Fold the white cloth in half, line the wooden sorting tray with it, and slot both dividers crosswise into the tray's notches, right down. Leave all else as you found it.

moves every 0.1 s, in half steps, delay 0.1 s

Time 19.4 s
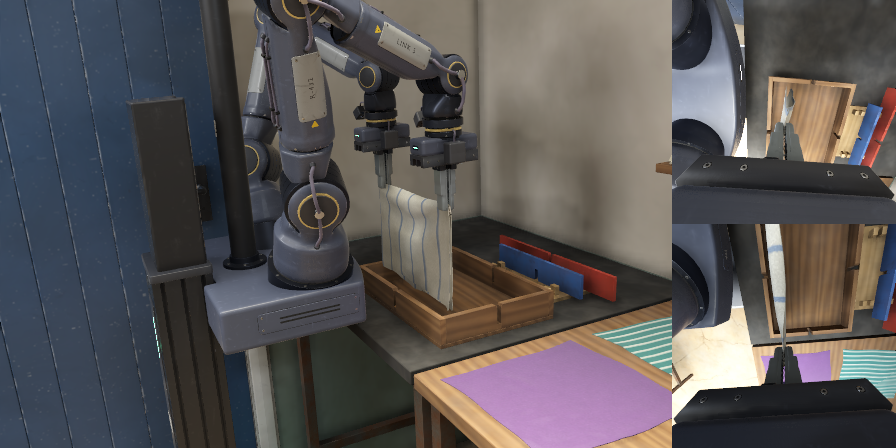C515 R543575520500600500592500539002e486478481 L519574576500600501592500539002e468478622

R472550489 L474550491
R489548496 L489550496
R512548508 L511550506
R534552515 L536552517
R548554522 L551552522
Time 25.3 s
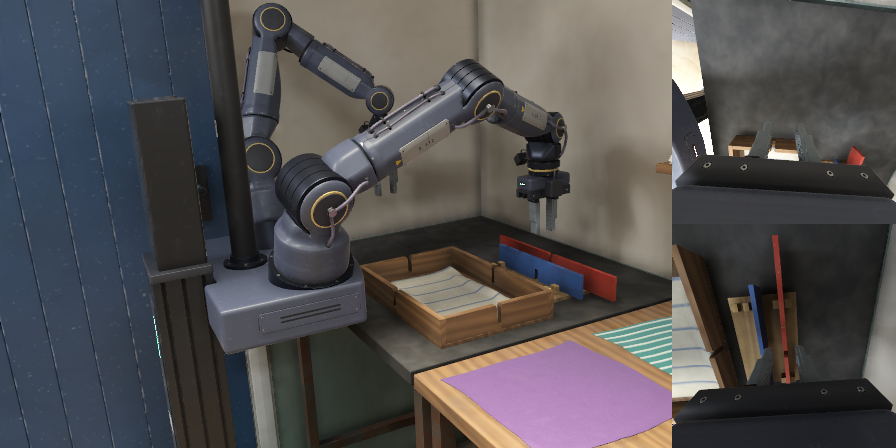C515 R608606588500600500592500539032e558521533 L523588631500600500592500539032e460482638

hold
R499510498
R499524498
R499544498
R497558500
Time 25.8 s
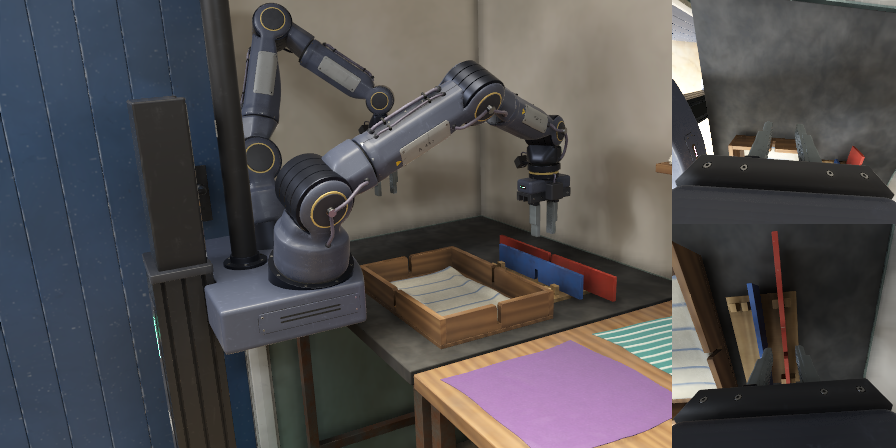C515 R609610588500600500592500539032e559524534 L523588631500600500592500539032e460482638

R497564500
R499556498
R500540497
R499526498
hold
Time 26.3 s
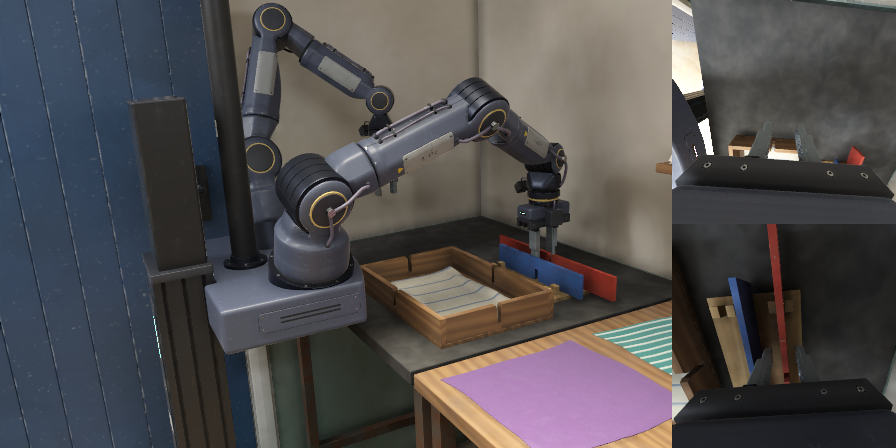C515 R609625588500600500592500539032e561531536 L523588631500600500592500539032e460482638

hold
R499498498
hold
R499498498501500502468
hold
R499498498500500500500
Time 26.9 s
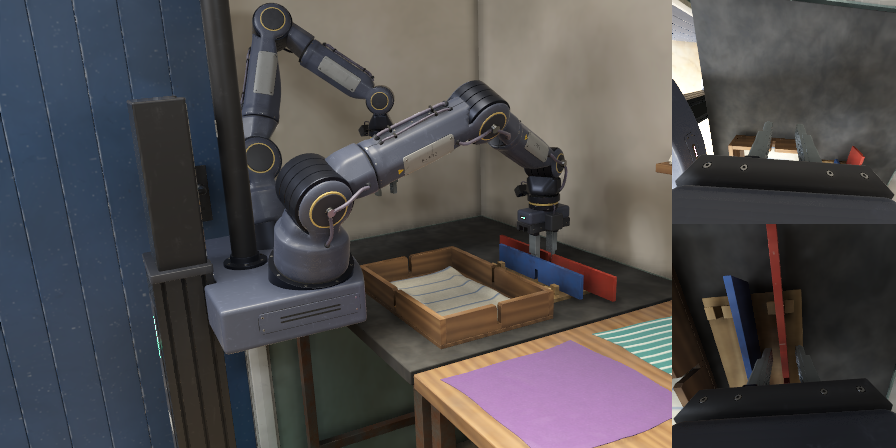C515 R609625588500600500592500539032e561531536 L523588631500600500592500539032e460482638

hold
hold
hold
hold
hold
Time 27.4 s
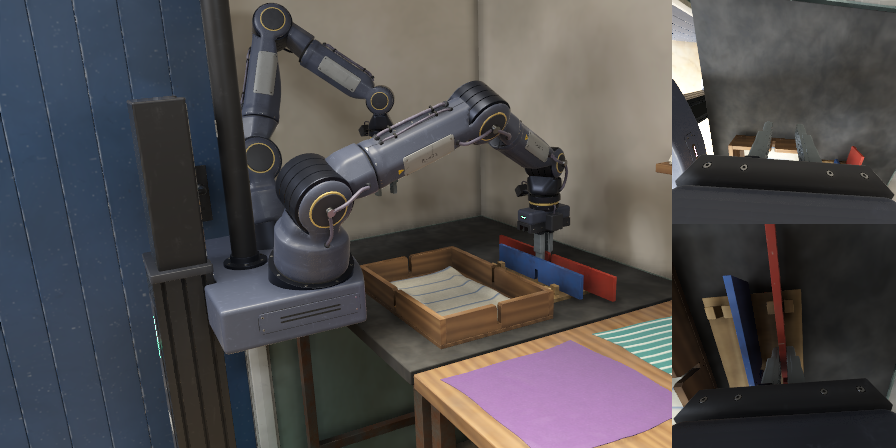C515 R609625588500600500592500539008e561531536 L523588631500600500592500539032e460482638

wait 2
R497486500
R497470500
R497446500
R496426498
R485424495
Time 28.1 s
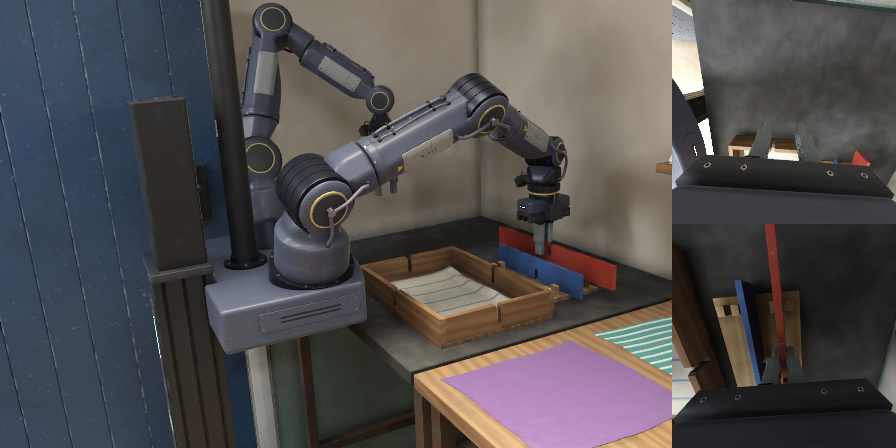C515 R608615588500600500592500539008e559525534 L523588631500600500592500539032e460482638

R470436486e488454474
R445460476
R422480467
R406494462
R400500460
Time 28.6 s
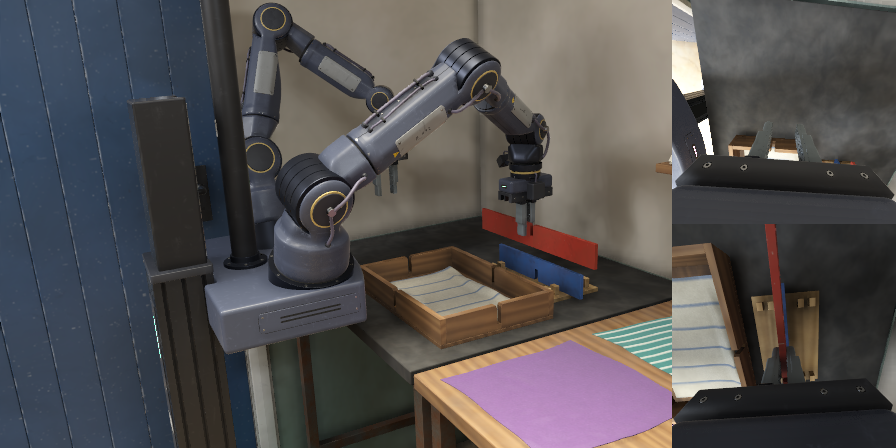C515 R592606582500600500592500539008e553509525 L523588631500600499592500539032e461482638

R395502458
R398502461
R395502461
R400502460
R398502458
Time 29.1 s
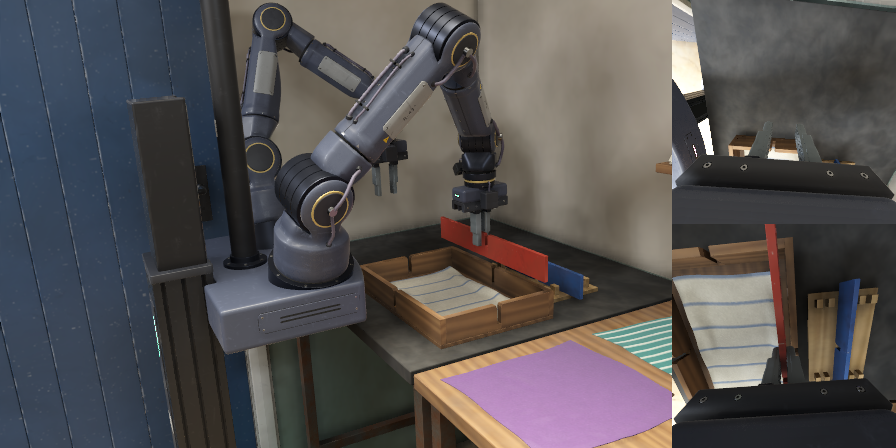C515 R565607571500600500592500539008e543496517 L523588631500600499592500539032e461482638

R402502463
R419508470
R444514477
R467516486
R488514495
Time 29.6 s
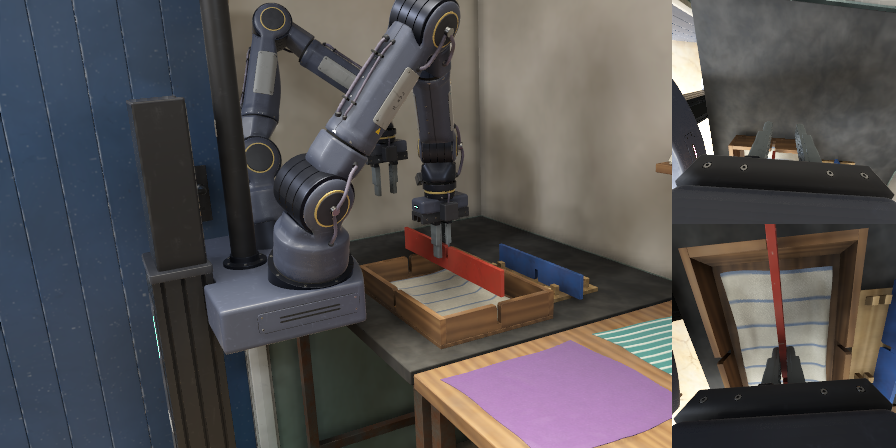C515 R546610564500600500592500539008e536490516 L523588631500600500592500539032e461482638

hold
hold
hold
hold
R502504499
R503508497500500497500
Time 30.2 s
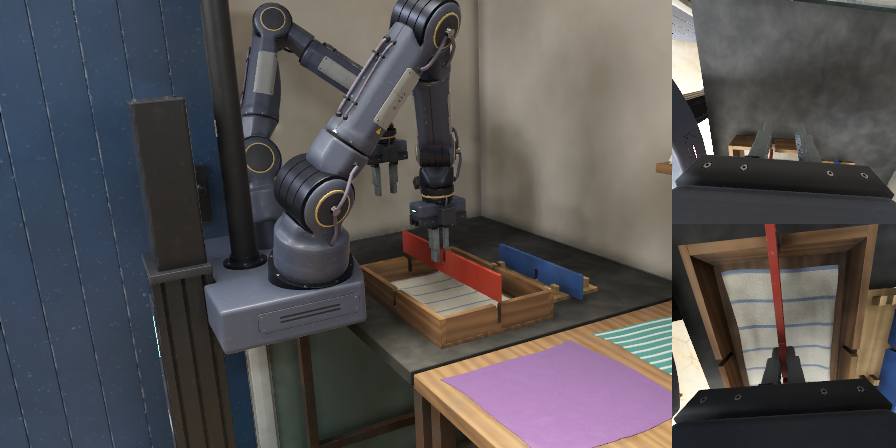C515 R546611564500600500592500539008e537491517 L523588631500600500592500539032e461482638

R502510499
R499508498
R499510498
R499510498
R499510498
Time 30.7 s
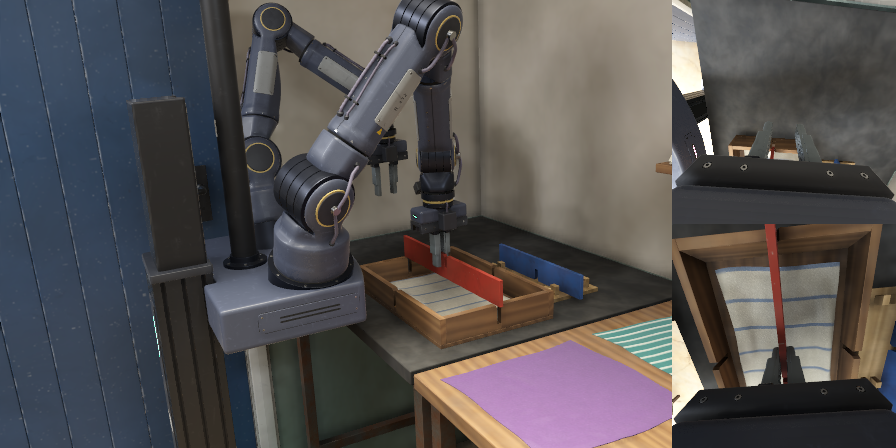C515 R547614564501600500592499539008e538492519 L523588631500600500592500539032e461482638

R499508498
R499510498
R497510500
R497510500
R499510498
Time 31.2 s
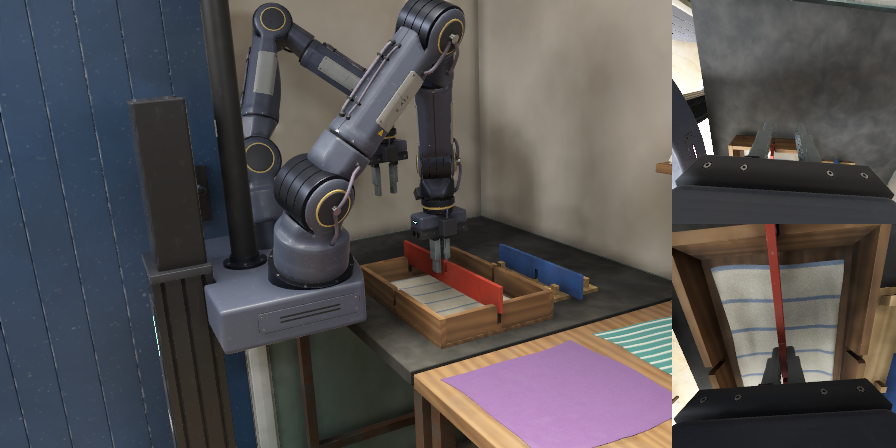C515 R546617564501600500592499539008e539493521 L523588631500600500592500539032e461482638

R499510498
R500508500
R499508498
R499510498
R499510498
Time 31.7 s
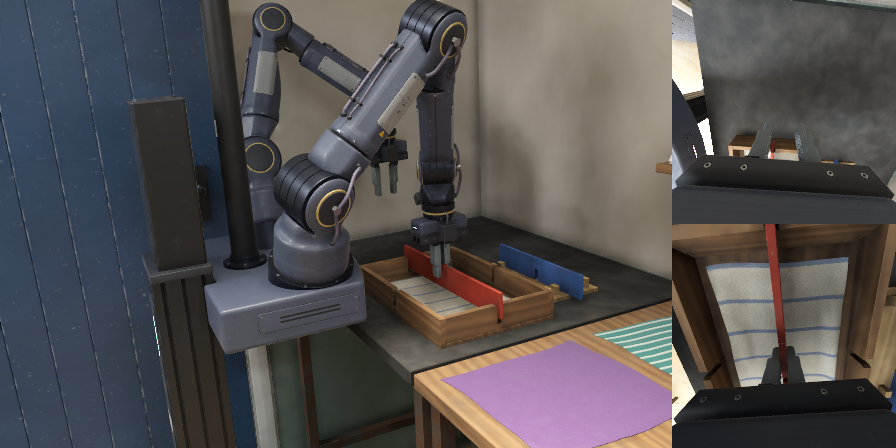C515 R547621564501600500592499539008e541495523 L523588631500600500592500539032e461482638

R500510500
R499510498
R499510498
R499510498
R499498498
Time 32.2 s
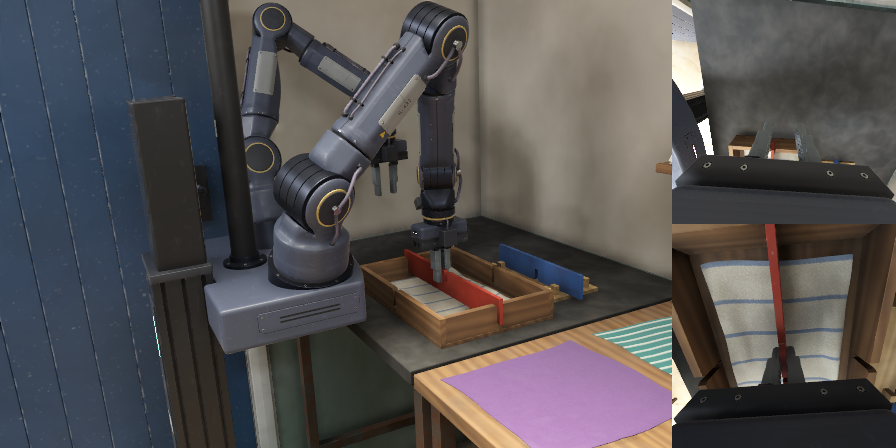C515 R547622564501600500592499539008e542496525 L523588631500600500592500539032e461482638

hold
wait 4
R499498498500500500524
hold
hold
hold
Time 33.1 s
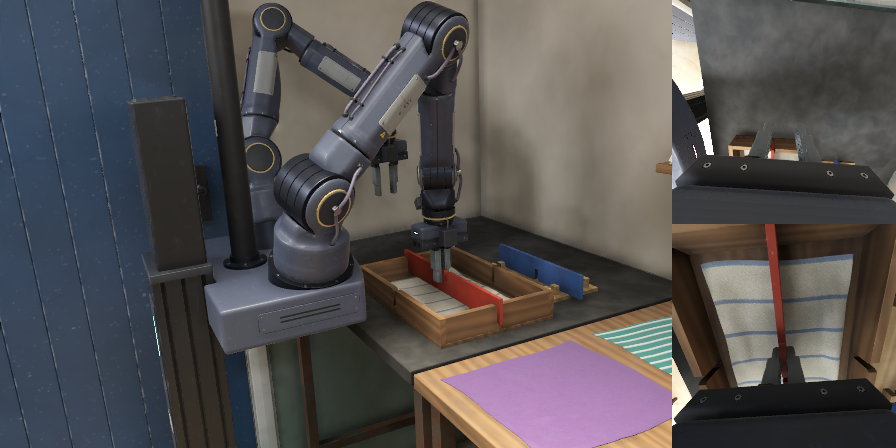C515 R547622564501600500592499539013e542496524 L523588631500600500592500539032e461482638

hold
R499500498
hold
hold
R500498500
R499486498
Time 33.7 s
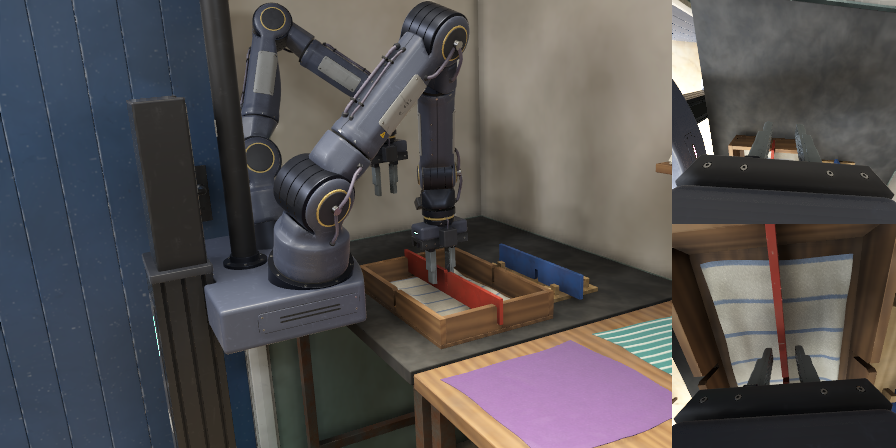C515 R547622564501600500592499539032e542496525 L523588631500600500592500539032e461482638

R499470498
R502450499
R510436499
R535440501
R559460502
